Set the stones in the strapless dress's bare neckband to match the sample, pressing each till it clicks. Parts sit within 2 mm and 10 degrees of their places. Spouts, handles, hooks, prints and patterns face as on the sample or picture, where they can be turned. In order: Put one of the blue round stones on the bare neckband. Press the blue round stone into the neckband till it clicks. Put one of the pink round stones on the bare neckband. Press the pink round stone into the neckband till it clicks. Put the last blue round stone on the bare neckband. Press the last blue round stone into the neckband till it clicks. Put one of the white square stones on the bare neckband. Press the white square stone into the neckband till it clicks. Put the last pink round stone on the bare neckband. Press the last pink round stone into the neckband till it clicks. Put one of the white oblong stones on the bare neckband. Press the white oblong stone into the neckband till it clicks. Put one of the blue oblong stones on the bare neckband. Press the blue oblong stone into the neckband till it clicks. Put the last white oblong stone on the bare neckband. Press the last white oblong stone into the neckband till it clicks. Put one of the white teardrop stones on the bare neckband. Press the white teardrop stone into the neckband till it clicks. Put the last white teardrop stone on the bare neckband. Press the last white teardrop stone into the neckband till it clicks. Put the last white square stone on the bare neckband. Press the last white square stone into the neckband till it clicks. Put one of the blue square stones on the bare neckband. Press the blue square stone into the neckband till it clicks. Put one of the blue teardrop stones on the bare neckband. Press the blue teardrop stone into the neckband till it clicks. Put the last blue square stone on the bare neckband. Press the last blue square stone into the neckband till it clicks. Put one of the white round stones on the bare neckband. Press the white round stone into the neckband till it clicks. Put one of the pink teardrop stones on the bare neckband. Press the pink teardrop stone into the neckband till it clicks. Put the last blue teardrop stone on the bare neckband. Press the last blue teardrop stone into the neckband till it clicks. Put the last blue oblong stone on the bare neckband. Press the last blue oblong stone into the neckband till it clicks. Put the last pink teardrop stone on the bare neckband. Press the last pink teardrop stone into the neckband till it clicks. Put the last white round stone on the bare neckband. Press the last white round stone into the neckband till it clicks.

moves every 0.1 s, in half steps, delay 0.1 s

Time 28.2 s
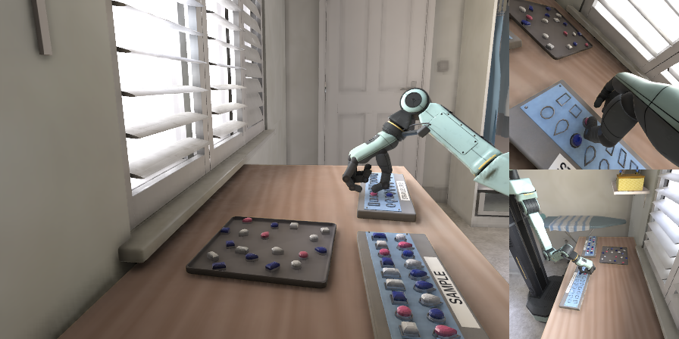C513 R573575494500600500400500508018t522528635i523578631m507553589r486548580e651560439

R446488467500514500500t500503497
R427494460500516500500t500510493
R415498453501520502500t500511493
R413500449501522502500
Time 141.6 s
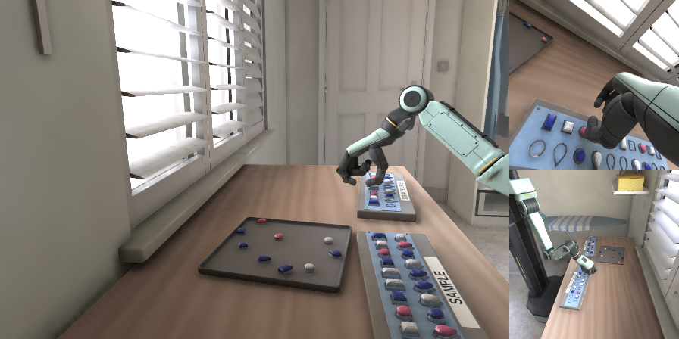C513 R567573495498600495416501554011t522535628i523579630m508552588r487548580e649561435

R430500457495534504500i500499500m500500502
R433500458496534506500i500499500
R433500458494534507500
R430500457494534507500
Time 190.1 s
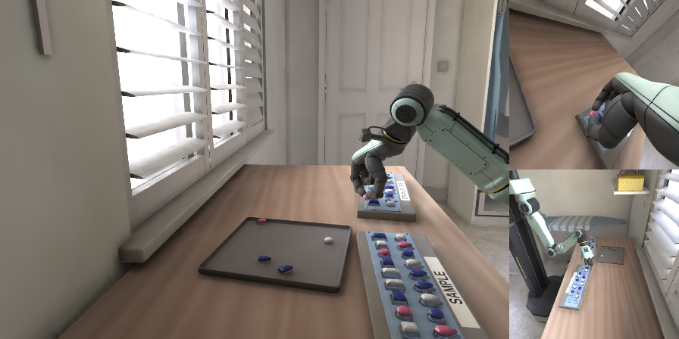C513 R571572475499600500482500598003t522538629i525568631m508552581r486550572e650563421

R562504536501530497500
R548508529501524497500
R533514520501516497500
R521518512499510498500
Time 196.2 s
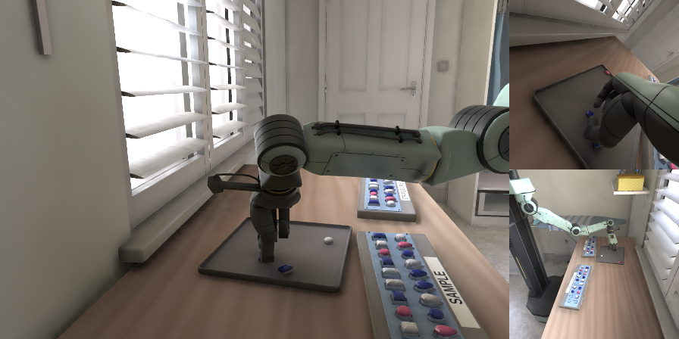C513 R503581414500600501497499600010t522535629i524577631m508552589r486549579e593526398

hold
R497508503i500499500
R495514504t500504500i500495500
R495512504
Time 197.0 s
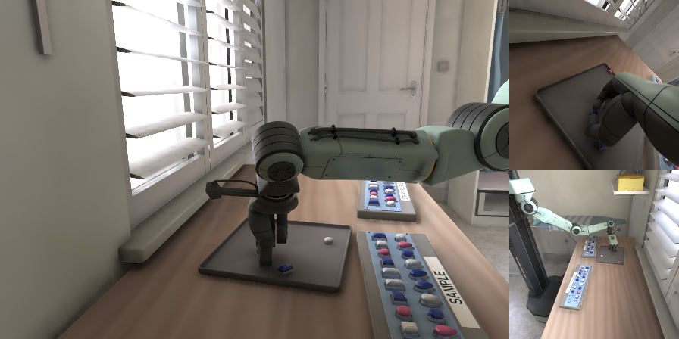C513 R502584414500600500497500600002t522540629i524571631m508552589r486549579e592525399

Rt500500499i500499499
Rt500502498i500498498m500500497r500500497
Rm500500496r500500496
Rt500504499i500497499
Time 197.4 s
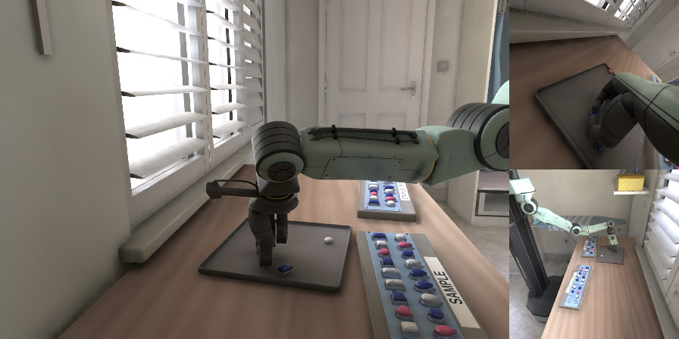C513 R502584414500600500497500600003t522539629i525569631m508552589r486549579e592525399

Rm500500496r500500497
R500494500m500500496r500501497
R500488500t501503499
R500482500
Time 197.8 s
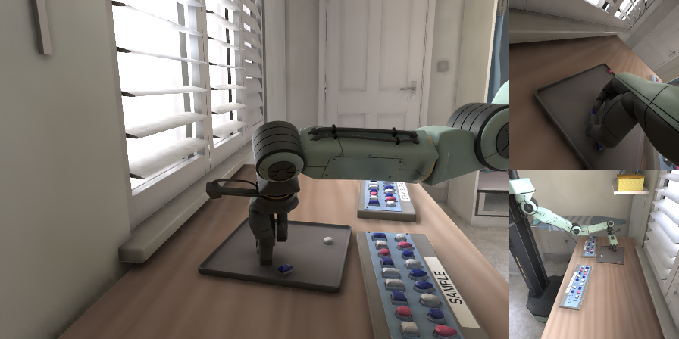C513 R502583414500600500497500600002t522539629i524569631m508552583r486549574e592525399

R501480502
R509474509
R517468519
R530470533
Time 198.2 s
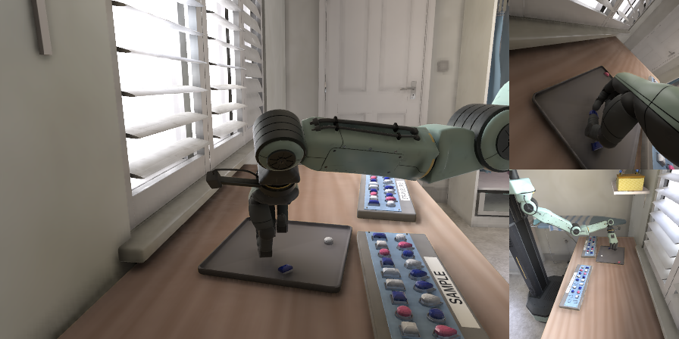C513 R503579415500600500497500600002t522539629i524569631m508552582r486550573e593526399

R540476545
R553484559500502500500
R564492570
R569498574m500501500
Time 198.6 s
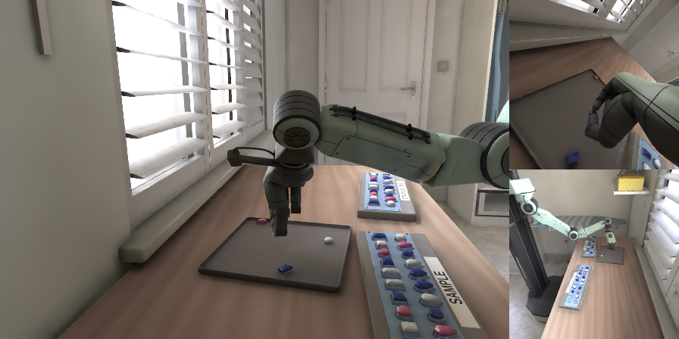C513 R511573424499600500497500600002t522539629i524569631m508552582r486550573e600535404

R569500574501502497500
R567500575501504497500m500501499r500500499
R566502573
R568502573m500500499
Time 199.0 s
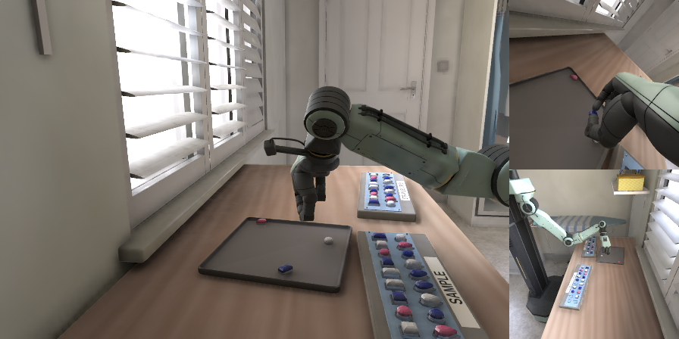C513 R526572441500600500499500600003t522539629i524569631m508553582r486550573e612546412

R569500574502502499500
R567500575
R566500573500502500500
R566500573
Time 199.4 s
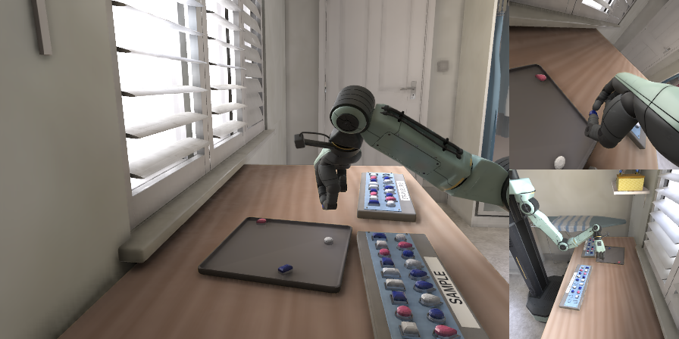C513 R543573459500600500500500600003t522539629i524569631m508553581r486550572e626554420

R566500573502502499500
R568502573501504497500
R568502573
R566500573502502499500
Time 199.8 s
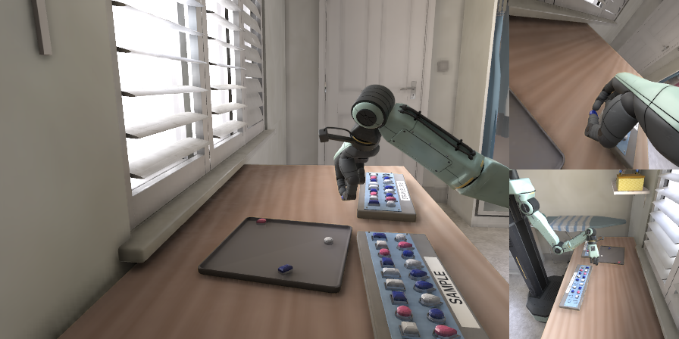C513 R556573474500600499502501600003t522539629i524569631m508553581r486550572e633557424

R566500573
R569500574502502499500
R568500573
R568500573500502500500
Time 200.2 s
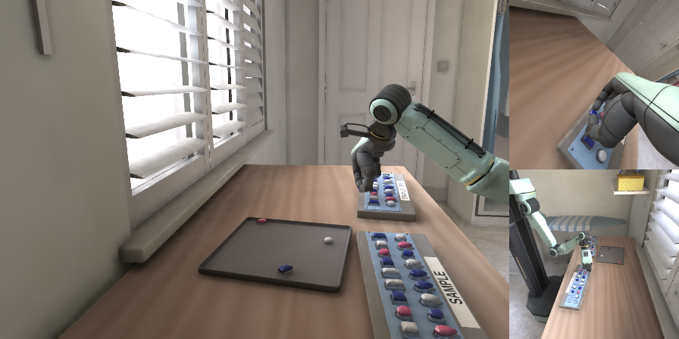C513 R573573492500600500503500600003t522539629i524569631m508553581r486550572e643560429

R566500573500504500500
R564500570
R561500567
R551502556
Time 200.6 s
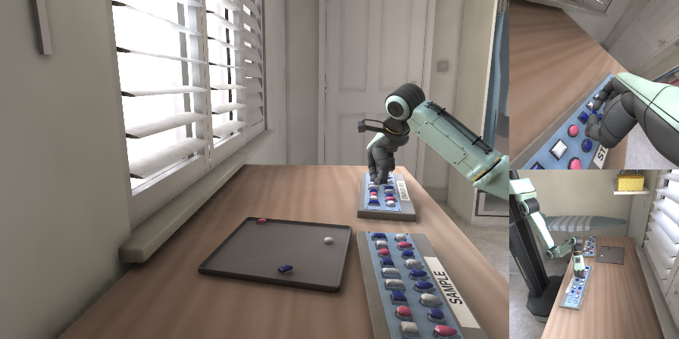C513 R586573506499600499504501600003t522539629i524569631m508553581r486550572e647561432

R542506545502502499500
R528514529
R515518519
R509512509t500503499r500501499
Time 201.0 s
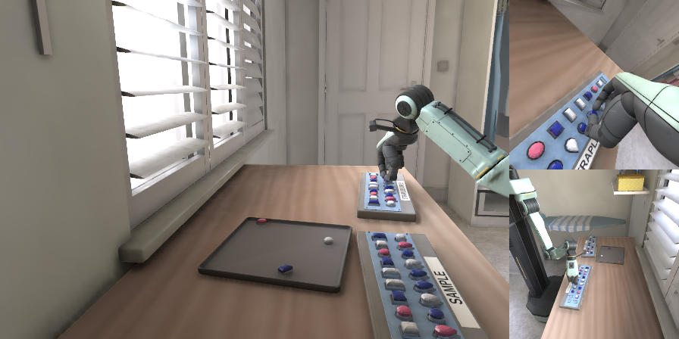C513 R596575517500600499505501600003t522539629i524569631m508553581r486550572e651561434

R501504502
Rm500500501r500500501
hold
R500502500t500502499i500498499
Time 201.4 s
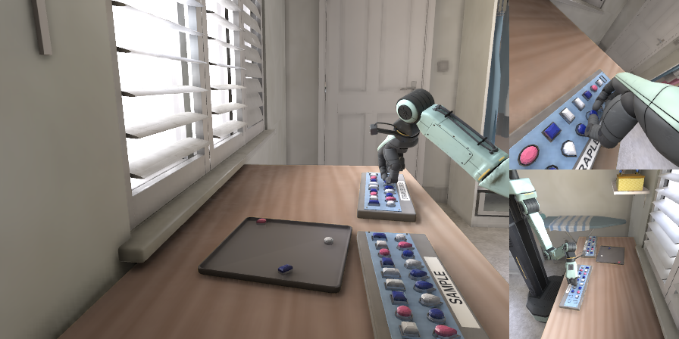C513 R596576518500600500505500600003t522539629i524569631m508553581r486550572e652561434

R500508500500502500500t500501500i500499500r500500499
R499514498500506500500t500499500i500501500m500500499
hold
R501500497t500498500i500502500
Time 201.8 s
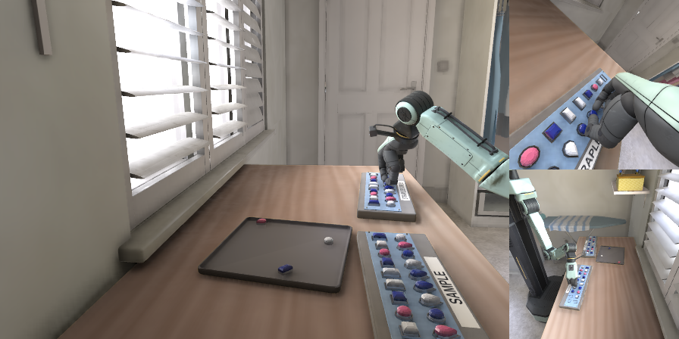C513 R596578517500600500508500600003t522539629i524569631m508553581r486550572e652561433

R505492498
R508484499i499502500
R506488499t500501500i499503500m500500504r500499503
Rt500502500m500499506r500499506
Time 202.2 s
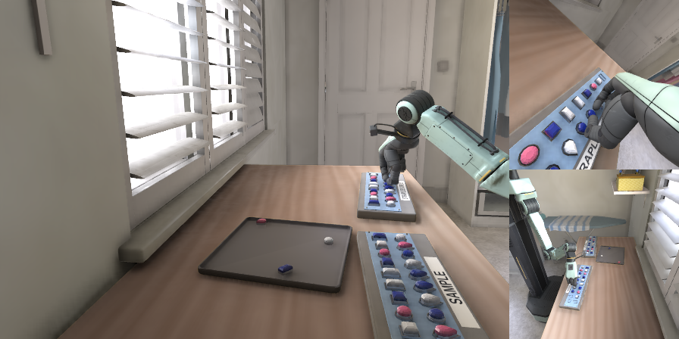C513 R597576517500600500508500600006t522537629i524571631m508553581r486550571e652561434

Rm500500507r500499506
Rm500499504r500500505
R499498503500498500500m500500503
R499500507500484500500
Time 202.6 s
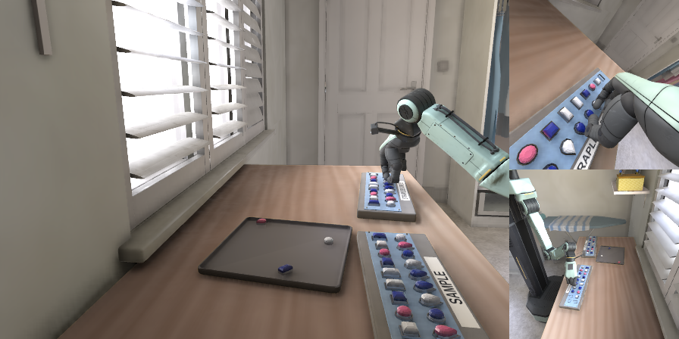C513 R597576517500600500508500600005t522539629i524574631m508552588r487549578e652561434

R498502514500468500500
R497502517500462500500
R494504516501464502500
R497518508501478502500
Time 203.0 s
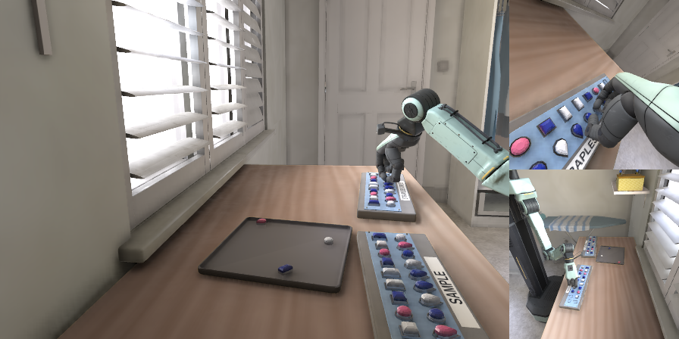C513 R596576520500600500484500599005t522539629i524574631m508552589r487549579e654562435

R499534498500492500500
R501546493
R501554493
R501552497t501495506
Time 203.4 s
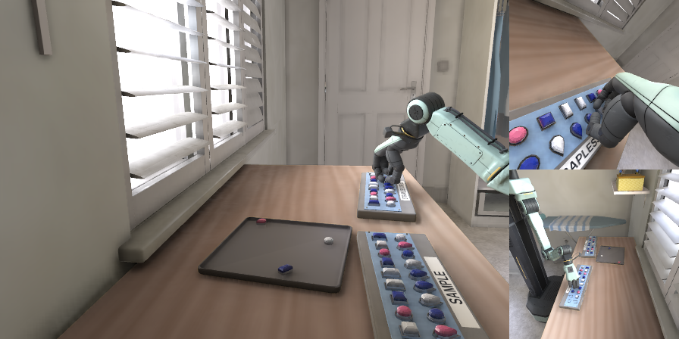C513 R596578520499600500477499597001t521543623i524574631m508552589r487549579e656562433

hold
Rt502492511
Rt502491512
R500540500t503487514i500502499
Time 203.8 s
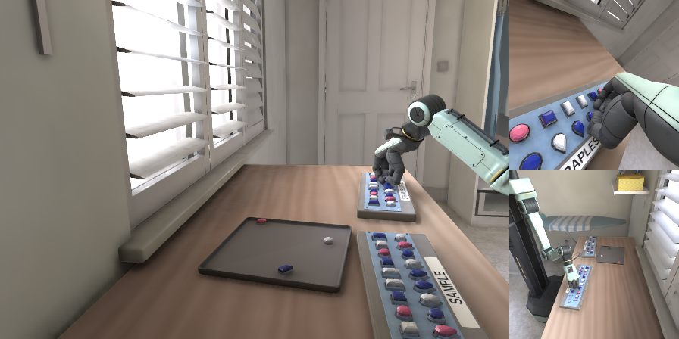C513 R596579520499600501477499597000t521544620i524574631m508552589r487549579e656562433

R500516500t503485515
R499490498t503483516
R492480488t502482513
R486478473502498499500t501484509
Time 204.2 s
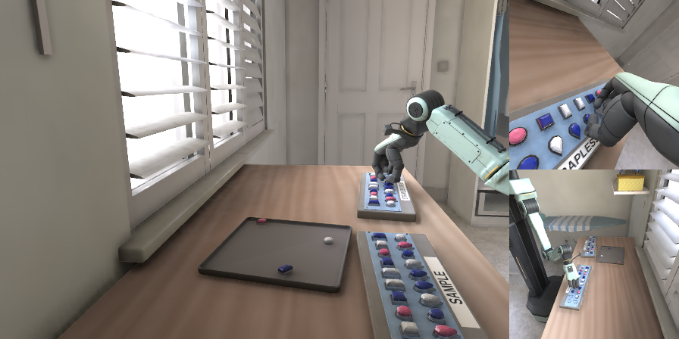C513 R596575520500600499478501597011t523534633i524576630m508552589r487549579e654562435

R475484459t501491503
R464488448500496500500t499506494
R452496436500494500500t498511492
R444498424500494500500
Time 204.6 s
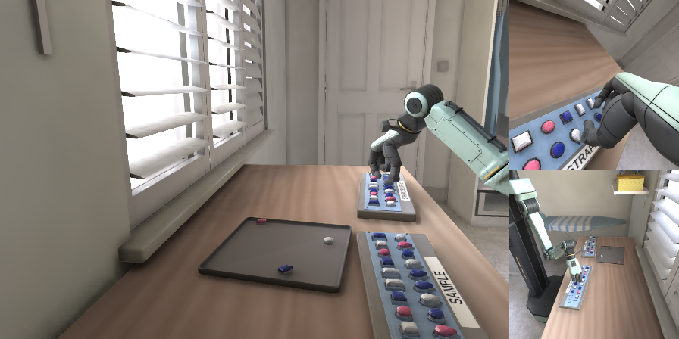C513 R590573510500600500475500597015t524529634i524576630m508552589r487549579e653562432

R441500417500492500500t499505497
R440500415500492500500
R441500417498492501500
R441500417498492501500
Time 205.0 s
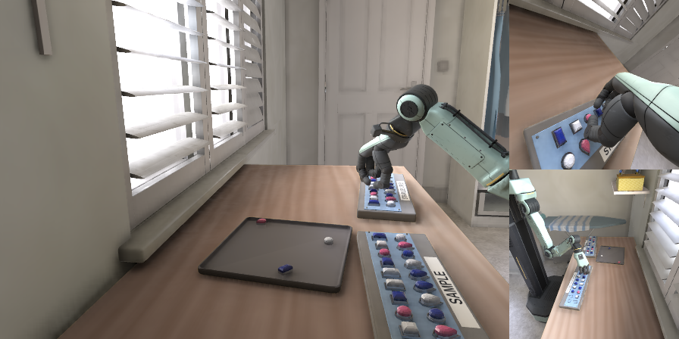C513 R575573490500600501469499595008t522537629i524576630m508552589r487549579e651562426

R439502418498492501500
R439502418498492501500
R442500419498492501500
R440500420498492501500
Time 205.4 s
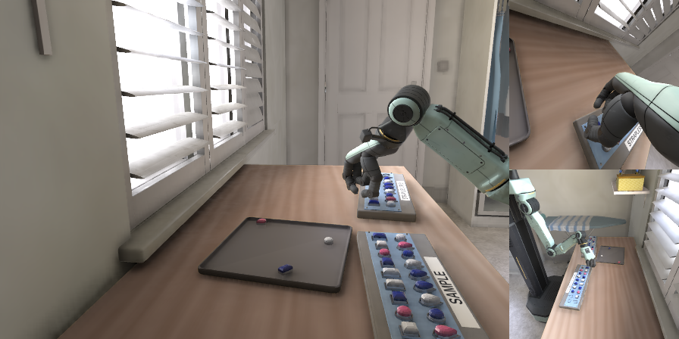C513 R562573471500600501463499593008t522537629i524576630m508552589r487549579e646562422

R439500418498492501500
R441500417497490499500
R442500419498490501500
R441500417500492500500
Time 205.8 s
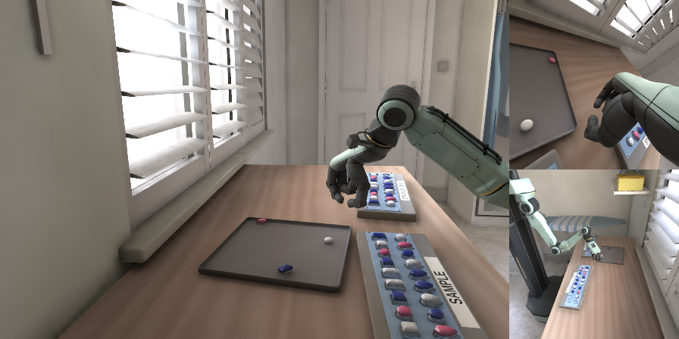C513 R548573453500600500457500590008t522537629i524576630m508552589r487549579e638560418

R439500418500492500500
R439500418498492501500
R442500419498492501500
R442500419498492501500
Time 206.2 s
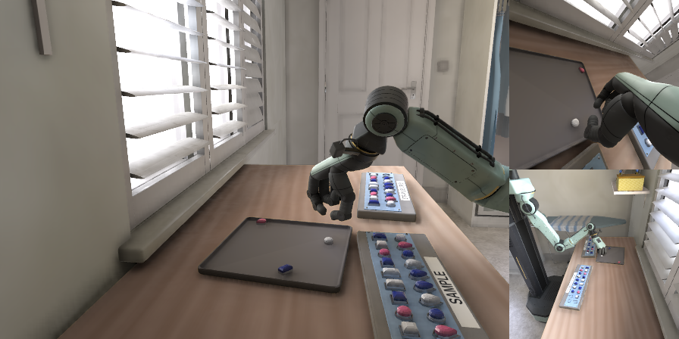C513 R536573437501600501453500588008t522537629i524576630m508552589r487549579e631557413

R442502419498492501500
R442504419499492503500
R442508421499492503500
R444514424498492501500
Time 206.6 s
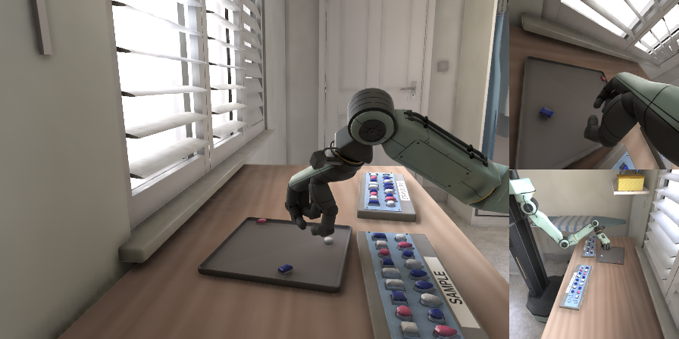C513 R523574419500600501448500585008t522537629i524576630m508552589r487549579e622552407

R453520435498494501500
R464524450498496501500
R476528467499496503500
R485528481
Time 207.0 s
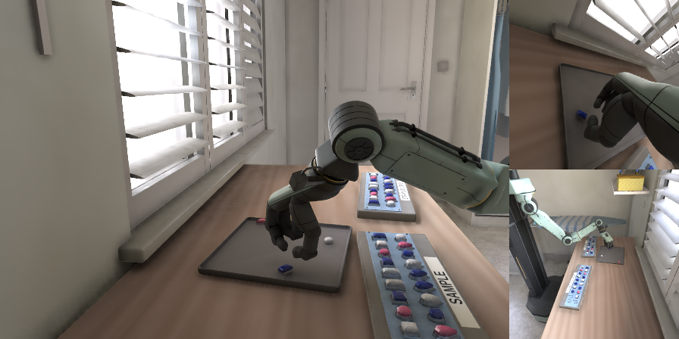C513 R514578406501600500444500583008t522537629i524576630m508552589r487549579e615547401

R493518490500498500500
hold
R501500502
hold
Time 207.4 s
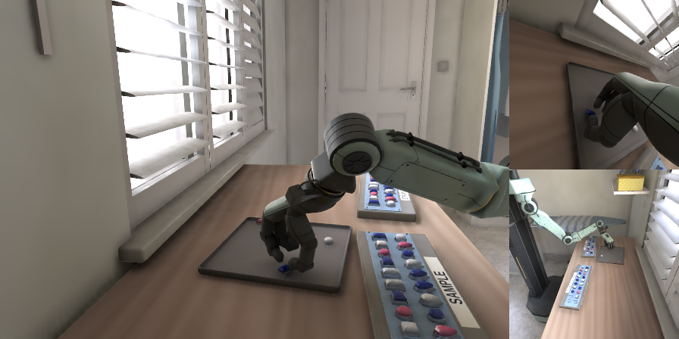C513 R513581404500600500443500582008t522537629i524576630m508552589r487549579e614546400

hold
hold
R496506500t500501500i500497501
R494512501t500503500i500495501
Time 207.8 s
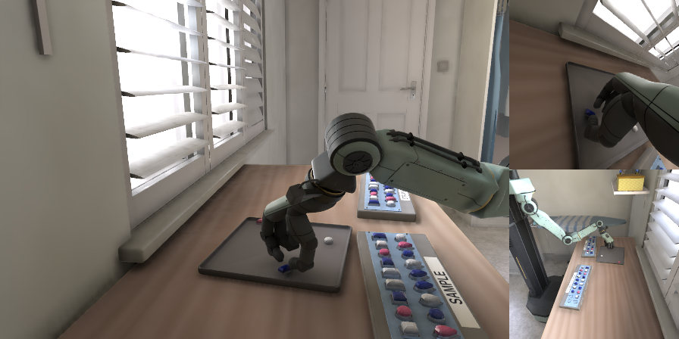C513 R512582404500600500443500582008t522537629i524575631m508552589r487549579e614546400

R496512500
R498508501t500503500i501494500
Ri501494500
Rt500503500i501494500
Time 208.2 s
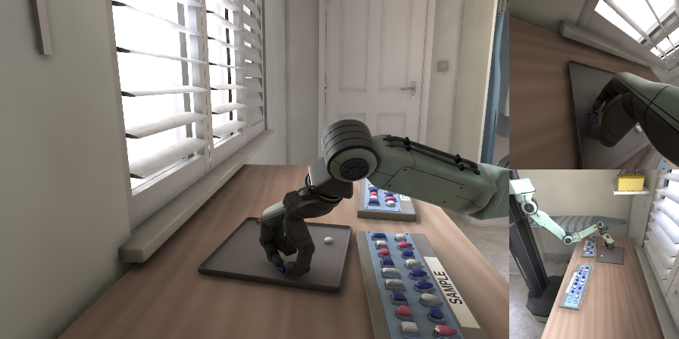C513 R512584404500600500443500582001t522540629i525568631m508552589r487549579e614546400

Rt500504499i501494499
Rt500500499i500498498
Rt500502498i500497497m500500497r500500498
Rm500500496r500500496
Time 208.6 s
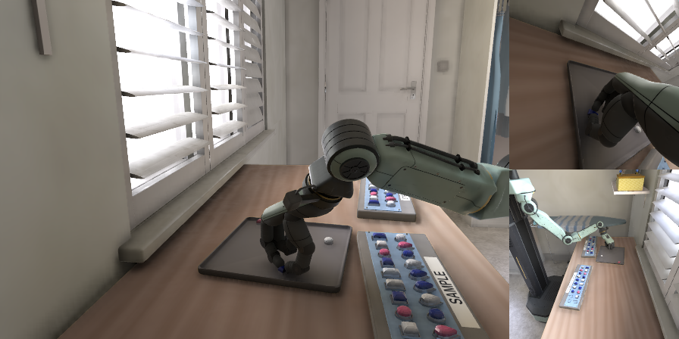C513 R512584404500600500443500582000t522540629i525566631m508552589r487549579e614546400

Rt501505498i501496498
Ri501496499m500500496r500500497
Rm500500496r500500497
R500494500
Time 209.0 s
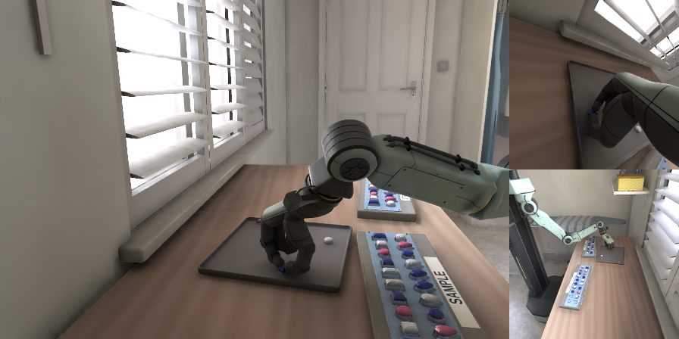C513 R512584404500600500443500582000t522540629i525567631m508552584r487549575e614546400

R500488500t500504499m500501497r500501497
R500482500
R501480502
R507474510500502500500
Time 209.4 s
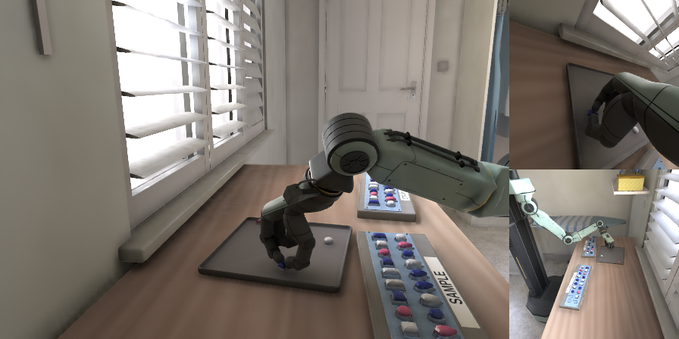C513 R512581404500600500443500582000t522540629i525566632m508553580r487550572e614546400

R513468523500504500500
R523470540500508500500
R533476558500510500500
R543484575500514500500
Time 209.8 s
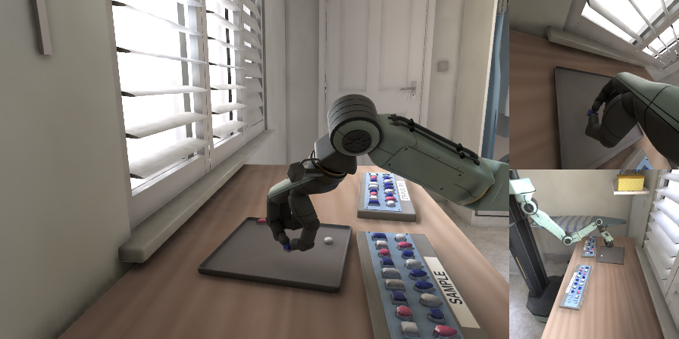C513 R515575411500600500447500585000t522540629i525566632m508553580r487550571e614547401

R550490587500516500500
R553496593499516498500
R554500592501516497500
R553502593502518499500
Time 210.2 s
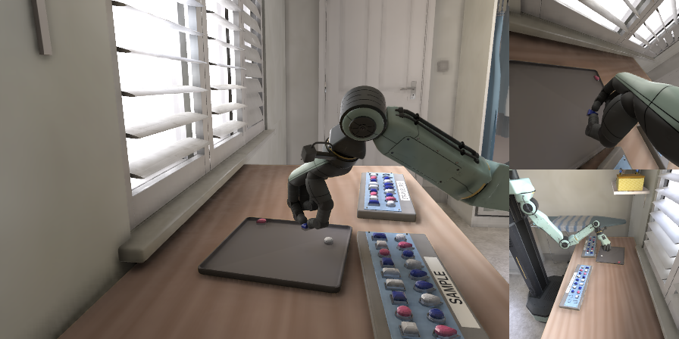C513 R526572430500600499457500590000t522540629i525566632m508553580r487550571e620551409

R553502593502518499500
R553500593502518499500
R553498593500516500500
R553500594500516500500
